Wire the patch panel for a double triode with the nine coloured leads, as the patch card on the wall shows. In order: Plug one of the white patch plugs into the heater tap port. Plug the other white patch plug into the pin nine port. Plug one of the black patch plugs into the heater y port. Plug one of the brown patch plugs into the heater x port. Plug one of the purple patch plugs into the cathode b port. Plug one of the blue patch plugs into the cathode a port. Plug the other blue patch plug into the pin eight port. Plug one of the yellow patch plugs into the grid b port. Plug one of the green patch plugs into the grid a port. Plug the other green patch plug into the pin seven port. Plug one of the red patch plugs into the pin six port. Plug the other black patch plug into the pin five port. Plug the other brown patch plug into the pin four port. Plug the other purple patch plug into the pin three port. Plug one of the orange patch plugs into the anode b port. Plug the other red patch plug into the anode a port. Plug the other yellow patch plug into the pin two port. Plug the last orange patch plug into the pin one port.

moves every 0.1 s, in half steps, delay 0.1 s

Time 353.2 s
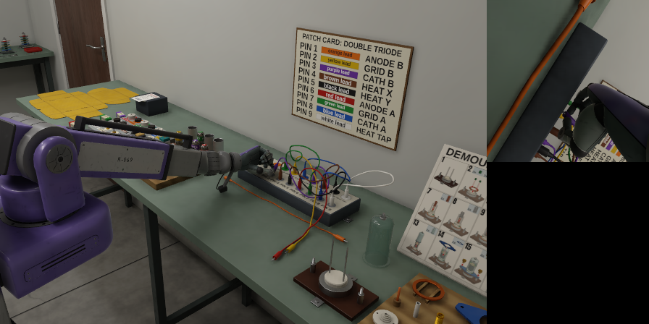C526 R526661569595517476525500597000t518537604i519559604m507533578r492530569l483531562e459638535

Ri501497498
Ri501496498m500500499
Rt500504498m500500498r499500497l501501499
Rt500503499i500497499r499500498l501501500
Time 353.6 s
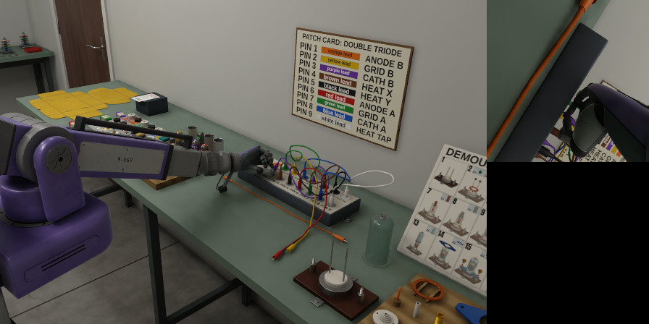C526 R526662569595517476525500597000t518537604i519559603m507533577r492530569l483531562e459639535

hold
R498500500t500506497i501494497m500500501r500500501l501500502
R492500502t501511494i502490494r500500499l501500501
R488502502t502515491i503487491m500500498r500500497l501500499
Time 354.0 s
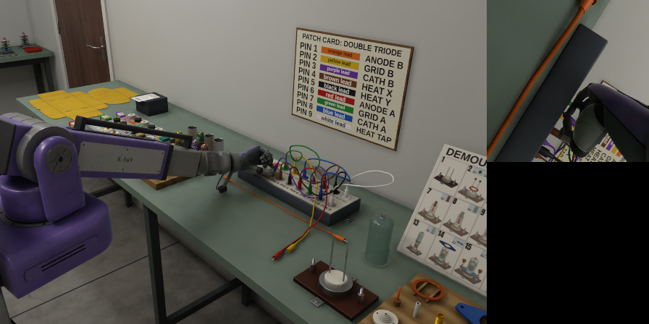C526 R525662569595517476525500597000t518537604i519558604m507533576r492530569l483531562e459639535

R486500502m500500496r500499496l501500497
R488502500500500502500t502515490m500499496r500500496l501500497
R494504500500500504500m500500496r500500496l501500498
R498506500502500506500
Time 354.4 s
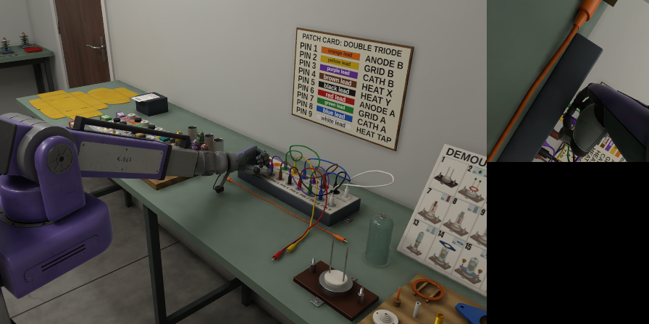C526 R523662569595518476525500597000t518538605i519557603m507533573r492529566l483531559e457639535

R500508500502500508500t502518487i503486491r500500497l501500499
R500510498502500508500t504521484i504483488m500500499
R502510498504500508500t505523481i505481486
R502508500504500506500t505525477i505479482
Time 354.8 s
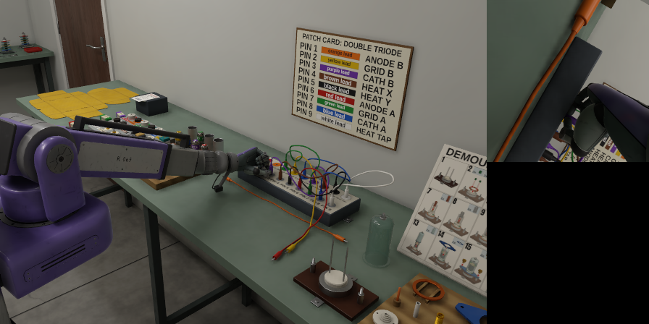C526 R523664569594523476525501597000t517538605i519557603m507533571r492529564l483531557e457638535

R500510500502500506500t506528474i506477479
R500512500t506528473i506477478
R502514500m500500499
R502514500i506476478
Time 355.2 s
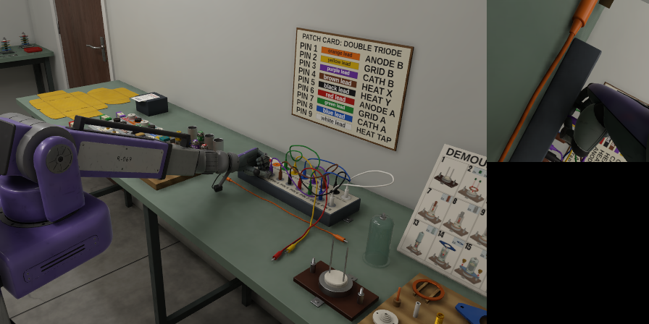C526 R523665569594526476525500597000t516539605i519557603m507533570r492529564l483531557e457638535

hold
hold
hold
hold
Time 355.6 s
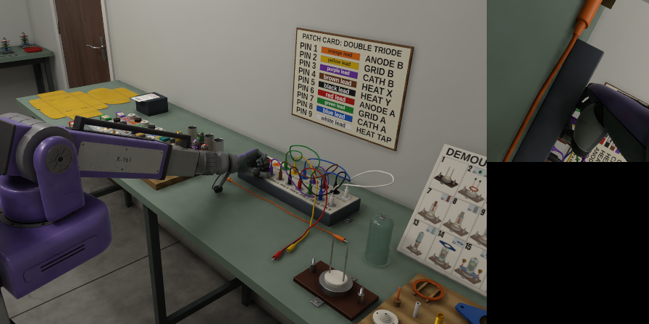C526 R523666569593526476525500597000t516539605i519557603m507533570r492529564l483531557e458638535

hold
R500502500
R500498500t505523481i505481485
R500496498t502509495i502493496r500500499l501500500
Rt499500500i500501500r500500501l501500500
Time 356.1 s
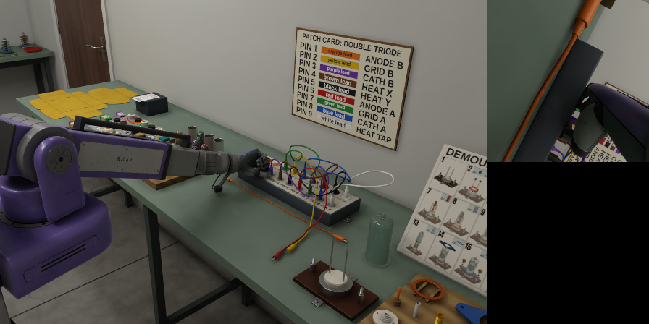C526 R523666569593526476525500597000t517539605i519557603m507533570r492529564l483531557e458638535

Rt500499500r499500500l500500501
Ri499501500r499500500l500500501
Rt500498500i499501500r500500499l500501500
Rt500496501i499503501l501500500
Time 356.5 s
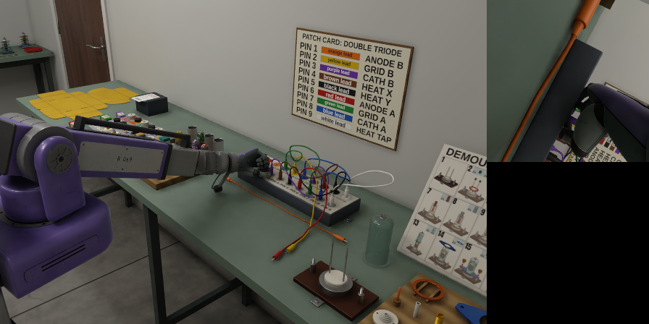C526 R523665569594526476525500597000t517537605i519559603m507533570r492529564l482531557e457638535

Rt499495500i499505501
Rt500496500
Rt500499499m500500502r500500501l500500502
R500498500t501500499m500500506r499500503l500500506
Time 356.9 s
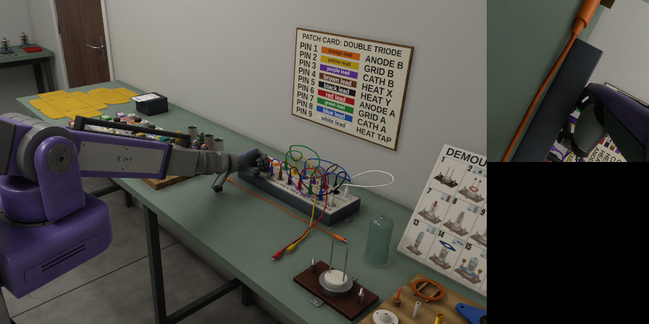C526 R523665569593526476525500597000t516533605i518563604m507533570r493529564l483531557e457638535

R502494500m500500509r499501510l500499507
R504488500502500502500i500499500m499502508l500501508
R504486498m500501505r499501505l500501505
R504486498m500501503r500501503
